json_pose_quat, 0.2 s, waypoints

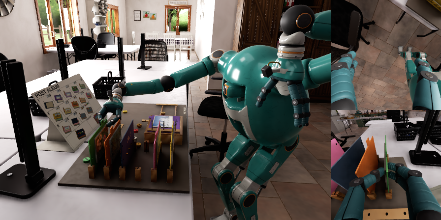R 747 -30 883, 39 85 -37, 91 -42 0, 4, tips 0 -10 145, 12 10 147, -12 11 146. L 319 424 1053, 0 0 -100, 0 -100 0, 126, tips 0 75 145, 12 -74 147, -12 -74 147. Base. Camera 826 863 1275, -33 -87 -35, -94 35 1
{"right": {"position": [0.747, -0.030, 0.883], "rotation": [0.304, -0.696, -0.445, -0.474], "gripper": 0.004, "thumb": [0.000, -0.010, 0.145], "index": [0.012, 0.010, 0.147], "middle": [-0.012, 0.011, 0.146]}, "left": {"position": [0.319, 0.424, 1.053], "rotation": [0.000, -1.000, 0.000, 0.000], "gripper": 0.126, "thumb": [0.000, 0.075, 0.145], "index": [0.012, -0.074, 0.147], "middle": [-0.012, -0.074, 0.147]}, "base": [0.000, 0.000, 0.000]}

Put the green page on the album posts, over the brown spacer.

{"right": {"position": [0.747, -0.030, 0.885], "gripper": 0.000, "thumb": [0.000, 0.021, 0.125], "index": [0.012, -0.015, 0.133], "middle": [-0.012, -0.014, 0.133]}}
